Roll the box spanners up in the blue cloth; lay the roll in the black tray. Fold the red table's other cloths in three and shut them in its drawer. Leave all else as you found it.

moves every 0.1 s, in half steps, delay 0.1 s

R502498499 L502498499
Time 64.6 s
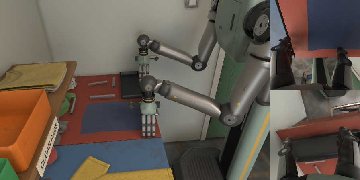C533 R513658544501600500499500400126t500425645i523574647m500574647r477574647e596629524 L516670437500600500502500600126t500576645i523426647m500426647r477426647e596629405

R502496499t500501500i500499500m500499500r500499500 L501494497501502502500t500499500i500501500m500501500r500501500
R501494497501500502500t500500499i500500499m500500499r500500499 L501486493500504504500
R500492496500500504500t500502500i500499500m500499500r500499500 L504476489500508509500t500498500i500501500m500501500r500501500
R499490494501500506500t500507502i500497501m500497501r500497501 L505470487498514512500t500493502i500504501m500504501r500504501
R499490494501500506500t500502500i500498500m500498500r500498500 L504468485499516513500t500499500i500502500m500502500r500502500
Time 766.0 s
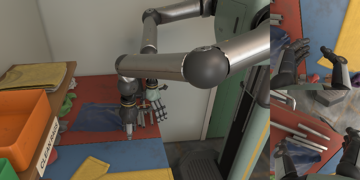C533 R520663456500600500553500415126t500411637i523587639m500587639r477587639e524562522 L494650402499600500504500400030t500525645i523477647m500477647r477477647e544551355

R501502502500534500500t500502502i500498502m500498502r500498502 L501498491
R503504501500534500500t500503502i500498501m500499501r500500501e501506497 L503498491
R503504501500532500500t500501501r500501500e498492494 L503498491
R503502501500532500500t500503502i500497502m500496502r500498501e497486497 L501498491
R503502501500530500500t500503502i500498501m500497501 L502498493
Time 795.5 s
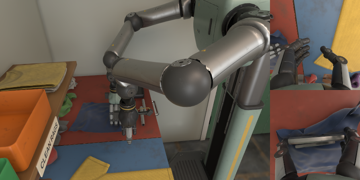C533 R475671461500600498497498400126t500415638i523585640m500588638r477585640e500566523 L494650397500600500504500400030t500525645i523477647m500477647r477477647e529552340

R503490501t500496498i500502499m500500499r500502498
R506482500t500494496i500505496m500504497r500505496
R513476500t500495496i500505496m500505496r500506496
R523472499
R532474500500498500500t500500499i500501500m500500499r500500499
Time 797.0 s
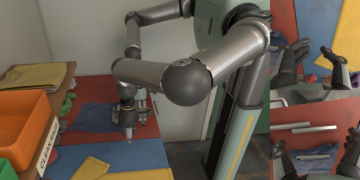C533 R505664457500600498505498400126t500408634i523591636m500591636r477591636e500565527 L494650397500600500504500400030t500525645i523477647m500477647r477477647e529551340

R519498500e496490495
Re499496496
R503498501
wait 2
R501500502i500499501m500501500
R501506504t500501501i500498501
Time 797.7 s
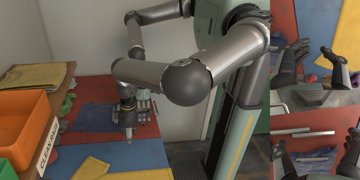C533 R508664457500600498505498400126t500408634i523591636m500590636r477590636e500564525 L494650397500600500504500400030t500525645i523477647m500477647r477477647e529551340

R502512506t500504503i500496502m500498501r500498501
R500516506t500502502i500498501m500497502r500498502
R499518504t500503502i500497502r500499501
R501520502t500501500i500500501
R503520501t500501500m500499501r500499501
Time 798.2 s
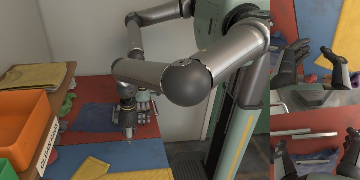C533 R508667458500600498505498400126t500410636i523588638m500589637r477589637e500566526 L494650397500600500504500400030t500525645i523477647m500477647r477477647e529551340

R503518501500500500500
R503514501
R503508501
hold
hold
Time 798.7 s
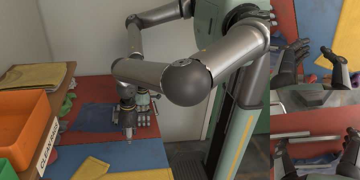C533 R508672457500600498505498400126t500411636i523588638m500588638r477588638e501569525 L494650397500600500504500400030t500525645i523477647m500477647r477477647e529551340

hold
R501498502t500501501i500498501m500499501r500498501
Rt500500501i500497501m500498501
Rt500499499i500496502
Rt500502502m500497502r500497502
Ri500499501m500499501r500499501
Rt500506503i500498501m500497501r500498501
Rt500502501i500500501m500499501r500499501
Ri500500501
Rt500501501i500498501m500498502r500498502
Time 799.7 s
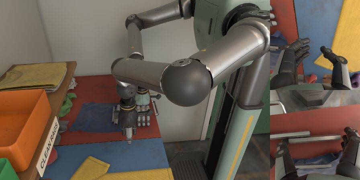C533 R508672458500600498505498400126t500414638i523585641m500585640r477585640e501569525 L494650397500600500504500400030t500525645i523477647m500477647r477477647e529551340

Rt500501501i500497501m500499500r500499501
Rt500499500i500496502m500498501r500498501
R501498502t500503502m500497502r500496502
Rt500505503i500496502m500497502r500494503
R501498502500502500500t500506504i500497502m500496503r500495503
Rt500505503i500496503m500495503r500496503
Rt500499499i500497502m500495503r500497502
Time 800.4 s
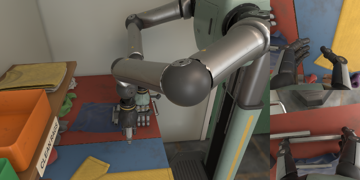C533 R508672458500600498505498400126t500418641i523579644m500580643r477579644e501569525 L494650397500600500504500400030t500525645i523477647m500477647r477477647e529551340

Rt500503502i500500499m500498501r500500499
Rt500507503i500499500m500497501r500499500
Rt500513506i500497501m500495502r500497501
hold
Ri500496502m500491504r500496502
R503500501500500500500t500512505i500495502m500487505r500495502
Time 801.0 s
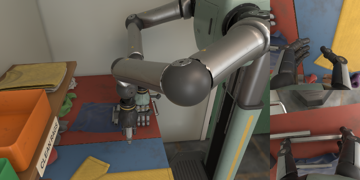C533 R508672458500600498505498400126t500421643i523575646m500581643r477575646e501568525 L494650397500600500504500400030t500525645i523477647m500477647r477477647e529551340

hold
Rm500486506
Rt500511504i500498501r500498501
Rt500510504
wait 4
R502494499m500485506
R502488499
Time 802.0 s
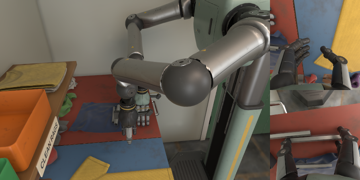C533 R508671458500600499505499400126t500422643i523570648m500582643r477570648e501568525 L494650397500600500504500400030t500525645i523477647m500477647r477477647e529551340

R501484502
R501480502
R501478502t500509503m500484506
R500478500
R500478500
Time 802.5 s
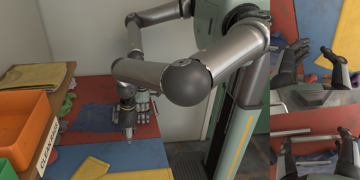C533 R508668458500600498505498400126t500422644i523569648m500582643r477570648e501566526 L494650397500600500504500400030t500525645i523477647m500477647r477477647e529551340

R500480500
R501482502
R501486502t500508504i500501500m500486506
R503490501r500501500
Rt500507504m500485506
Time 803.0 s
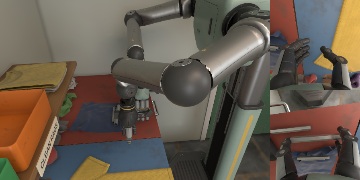C533 R507663458500600498505498400126t500421643i523570648m500581643r477570648e500564526 L494650397500600500504500400030t500525645i523477647m500477647r477477647e529551340

Rt500509504m500484506
Ri500499500r500499500
R499498503t500512505i500497501m500483507r500497501
R491494503m500482507
R480490504e497486503
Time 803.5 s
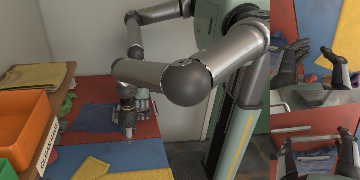C533 R507663458500600498505498400126t500421643i523569648m500581644r477569648e500564526 L494650397500600500504500400030t500525645i523477647m500477647r477477647e529551340

R472486505e497484503
R466484507e498484507
R460484507498502501500e499484509
R456484508
R456486508
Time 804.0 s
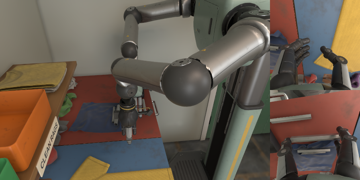C533 R498659459500600498504498400126t500421643i523568649m500580644r477568649e499560528 L494650397500600500504500400030t500525645i523477647m500477647r477477647e529551340

R456490506
R453494503
R450498502
R453502503
R453502503
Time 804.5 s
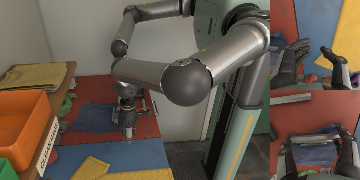C533 R483658460500600498504498400126t500421643i523568649m500580644r477568649e499557527 L494650397500600500504500400030t500525645i523477647m500477647r477477647e529551340

R453504503
R454506500501500502500
R456510500
R456514502t500511504m500481507
R463520504
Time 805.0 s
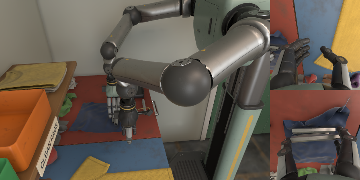C533 R471660460500600498504498400126t500421643i523568649m500580644r477568649e498558523 L494650397500600500504500400030t500525645i523477647m500477647r477477647e529551340

R469526502
R477530501
R486532502
R492528503
R498522501e501510483
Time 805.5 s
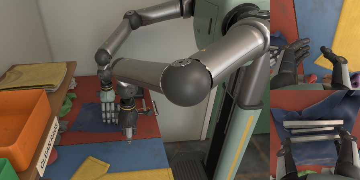C533 R464669460500600498504498400126t500421643i523568649m500580644r477568649e499562518 L494650397500600500504500400030t500525645i523477647m500477647r477477647e529551340

R503512501
Rt500510504m500482506
hold
Rm500483506
Rm500483506
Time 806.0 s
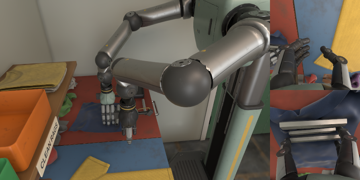C533 R464671460500600498504498400126t500420643i523568649m500580644r477568649e499563516 L494650397500600500504500400030t500525645i523477647m500477647r477477647e529552340

Rt500511505m500481507
Rt500508504m500489505
Rt500503501m500496502
Rt500500499m500501500
R501500502t500499500i500501500m500500499r500501500
Rt500500501i500501500m500499500r500501500
R503498503t500500501
R503498503500502500500t500501500i500501500m500501500r500501500
R503500503t500496497i500505498m500504497r500505498
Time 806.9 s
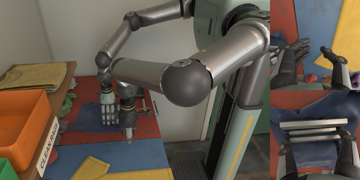C533 R464671460500600498504498400126t500418642i523569649m500582643r477569649e499563516 L494650397500600500504500400030t500525645i523477647m500477647r477477647e529552340

Rt500500499i500503499m500500499r500504499
R503496501t500497497i500506497m500502498r500506497
R503490503t500502501i500503498m500498501r500503498
R505482503t500499499i500507496m500501499r500506496
R509476503t500496498i500509495m500503498r500509495
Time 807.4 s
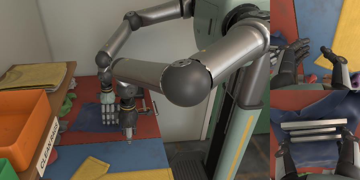C533 R464670460500600498503498400126t500417641i523574646m500583641r477574646e499563517 L494650397500600500504500400030t500525645i523477647m500477647r477477647e529552340

R517468507t500493495i500512493m500507495r500512493
R524464509t500501501i500502499m500499501r500502499
R536464513t500500499i500502499m500500499r500502499
R545468517t500501500i500501499m500499500r500501499
R551472521t500498498i500503498m500502499r500503498
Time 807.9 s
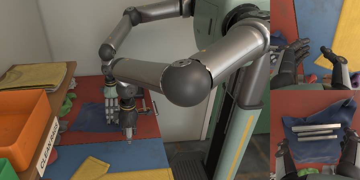C533 R470662462500600498503498400126t500415639i523583642m500585640r477583642e499559523 L494650397500600500504500400030t500525645i523477647m500477647r477477647e529552340

R555480520t500498499m500501500
R557488521i500501499m500499501e504490530
R558494523r500499500e504496526
R558500523499498498500t500501500i500498501m500498501r500499501
R560504522t500504502i500496502m500496502r500497502
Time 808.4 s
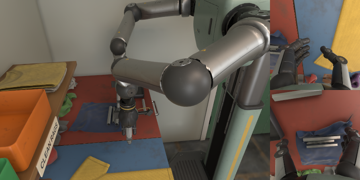C533 R487658468500600498503498400126t500414638i523585640m500586640r477584640e500557536 L494650397500600500504500400030t500525645i523477647m500477647r477477647e529551340

R560506522500498500500t500499500i500501500m500499501r500501500
R558508523502496499500t500502502i500499500m500498501r500499500
R558510523t500498499i500501500
R557508521500498500500t500501500m500499500
R553508520t500501501i500499501m500500501r500500501
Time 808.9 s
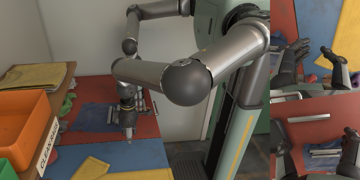C533 R502661474500600498506498400126t500415639i523584641m500583641r477583641e503560543 L494650397500600500504500400030t500525645i523477647m500477647r477477647e529551340

R548508518500498500500t500501501r500500501e504502513
R541506516e504502511
R531504511m500499500
R519502506
hold
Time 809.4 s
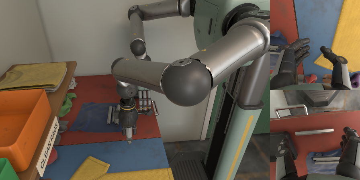C533 R511663478500600498507498400126t500415640i523583641m500583642r477583642e504561545 L494650397500600500504500400030t500525645i523477647m500477647r477477647e529552340

hold
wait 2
R502506499500498500500
R504514499
R503520497500498500500
R503522497t500501500r500499500
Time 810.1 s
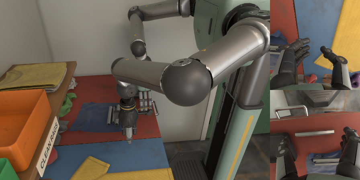C533 R512664477500600498507498400126t500415640i523583641m500583641r477583642e504562545 L494650397500600500504500400030t500525645i523477647m500477647r477477647e529551340

R501522497
R502522499
R502520499
R503516501
R503510501
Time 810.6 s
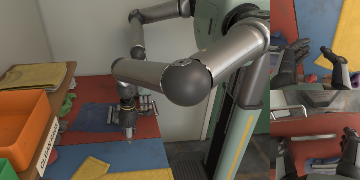C533 R512670477500600499508499400126t500417640i523583641m500583641r477582642e505566544 L494650397500600500504500400030t500525645i523477647m500477647r477477647e529551340

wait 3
Rt500501501i500498501m500498501r500499501
Rm500499500
Rt500499500i500499501
Rt500501500m500501500
Rt500504502i500498501m500499501r500498501
Rt500502501i500498501m500501500
Rt500502502i500497502m500497502r500498502
Rt500499500i500499500m500499500r500499500
Rt500505503i500496502m500496502r500496502
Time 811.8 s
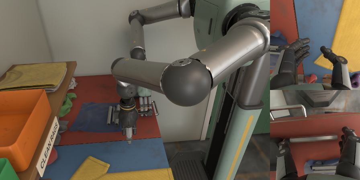C533 R512672477500600498508498400126t500418642i523580644m500581643r477580644e505567544 L494650397500600500504500400030t500525645i523477647m500477647r477477647e529551340

R502498499t500502501i500499500m500498501r500499500
Ri500497502m500498502r500498502
Rt500499499m500497502
Rt500503501i500501500m500501500r500499500
Rt500508504i500498501m500498501r500496502
Rt500511504i500496501m500497501r500495501
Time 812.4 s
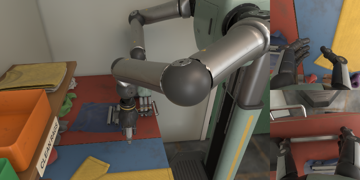C533 R512672477500600498508498400126t500420642i523576645m500578645r477577645e505567544 L494650397500600500504500400030t500525645i523477647m500477647r477477647e529551340

Rt500511505i500495502m500495502r500494502
Rt500510504i500495502m500495502
Rt500509504i500496502m500493503r500496502
Ri500496502m500492503
R500498500497500499500t500509503m500491503r500497501
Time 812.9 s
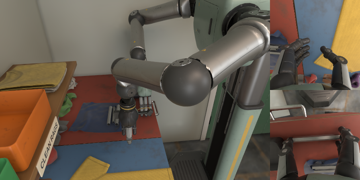C533 R512672477500600499508499400126t500427646i523571647m500578645r477570647e505567543 L494650397500600500504500400030t500525645i523477647m500477647r477477647e529551340

Ri500498501m500491504
hold
Ri500499500m500489504r500499500
hold
Ri500499500m500488504
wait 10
R502494499m500487505
R502488499
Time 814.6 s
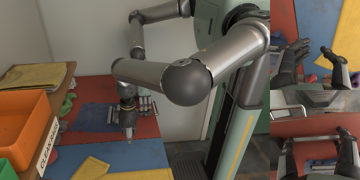C533 R511671477501600498508498400126t500428646i523567649m500578645r477566649e505567544 L494650397500600500504500400030t500525645i523477647m500477647r477477647e529552340

R501484502
R501482502
R500478500
R500478500
R500478500501500502500
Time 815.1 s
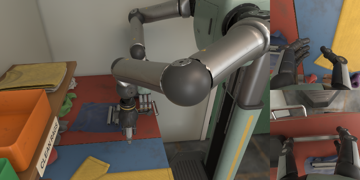C533 R511667477501600498508498400126t500428646i523567649m500578645r477566649e505564545 L494650397500600500504500400030t500525645i523477647m500477647r477477647e529551340

R500480500
R500482500
R501486502
Rt500507502m500486505
hold
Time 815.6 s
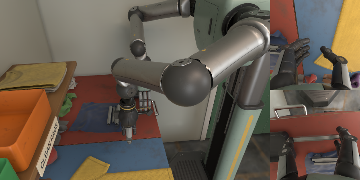C533 R511663477500600498508498400126t500428646i523567649m500578645r477566649e504562545 L494650397500600500504500400030t500525645i523477647m500477647r477477647e529551340

hold
R495496491
R486492482e492492482
R477490476500502500500e490490476
R474488473e489490474
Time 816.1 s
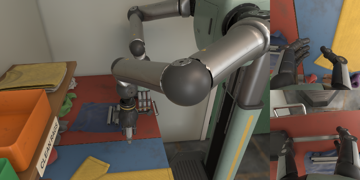C533 R509662475500600498508498400126t500427646i523567649m500577645r477566649e503561543 L494650397500600500504500400030t500525645i523477647m500477647r477477647e529551340

R470488468500504500500e489494468
R467486464e489492466
R467486463e489492461
R465486463500502500500e491492465
R463488466498504501500e493494465
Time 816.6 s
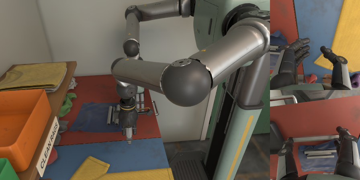C533 R501659466500600498506498400126t500427646i523567649m500577645r477566649e500559534 L494650397500600500504500400030t500525645i523477647m500477647r477477647e529552340

R463490470
R460492480501502502500
R456496487
R453500492
R451500497
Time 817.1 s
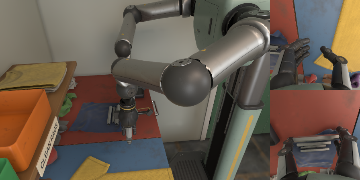C533 R489657458500600498503498400126t500427646i523567649m500577645r477566649e499557526 L494650397500600500504500400030t500525645i523477647m500477647r477477647e529551340

R448502502
R448502502
R448504502
R450504502
R451508504
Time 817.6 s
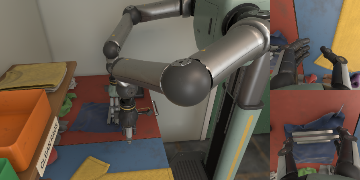C533 R475659458500600498503498400126t500427646i523567649m500577645r477566649e498557522 L494650397500600500504500400030t500525645i523477647m500477647r477477647e529551340

R453512503
R459520503
R465526503i500499500m500485505r500499500
R473530502
R484532501
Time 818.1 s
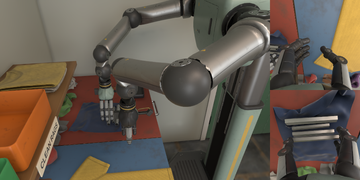C533 R462663458500600498503498400126t500427646i523567649m500577645r477566649e498560516 L494650397500600500504500400030t500525645i523477647m500477647r477477647e529551340

R492530501
R496524501
R501512502e503504491
Rt500512503m500492503e501500489
hold
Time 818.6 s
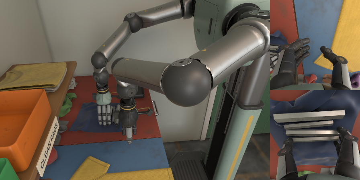C533 R459670458500600497503497400126t500427646i523568648m500576645r477565649e499563512 L495650397500600500504500400030t500525645i523477647m500477647r477477647e529551340

R503502503i500498500m500498501r500495501
Ri500497500m500496501r500491502
Rt500508501i500498500m500494502r500495501
Rm500493502
hold
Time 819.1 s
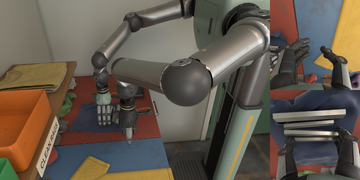C533 R459670458500600497503497400122t500433647i523565648m500573647r477569648e499563512 L494650397500600500504500400030t500525645i523477647m500477647r477477647e529551340

Ri500499500m500493502r500494501
Rt500504501i500501500m500494502r500496501
R505502503t500498500i500504499m500497501r500499500
Rt500490498i500510498m500502500r500506499
Rt500494498i500506498m500499500r500503499
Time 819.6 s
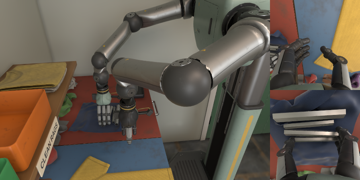C533 R459671458500600497503497400122t500433647i523566648m500573647r477569647e499563512 L494650397500600500504500400030t500525645i523477647m500477647r477477647e529551340

Rt500492498i500507498m500502500r500506499
Rt500497499i500502499m500499500
R505498503t500494498i500505498m500503499r500508498
R505492503502500499500t500499500i500501500m500499501r500504499
R506482504t500496498i500504498m500502499r500507497
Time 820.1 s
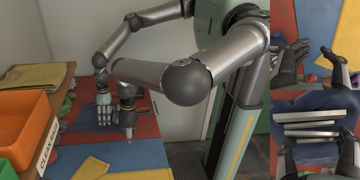C533 R459671458500600498503498400126t500423644i523575646m500578645r477576646e499563512 L494650397500600500504500400030t500525645i523477647m500477647r477477647e529551340

R508472506t500501500i500500501m500498500r500502499
R511466515502498499500t500497498i500503498m500502498r500502498
R514466525t500499500i500499500m500499500r500497501
R518470536500496500500t500496498i500503498m500504498r500501499
R524476547500494500500t500499499i500501499m500501500r500499500
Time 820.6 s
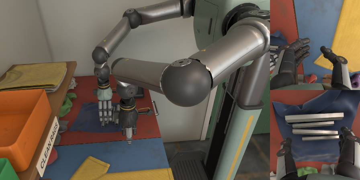C533 R461664461500600499504499400126t500421643i523577645m500577644r477579644e498559517 L494650397500600500504500400030t500525645i523477647m500477647r477477647e529551340

R526480554500494500500i500502499
R528484558502494499500t500502501i500499501m500498501r500498501
R528486558502494499500e507484553
R527486556500494500500i500500501m500498501e510482556
R527486556500494500500i500499500m500501500
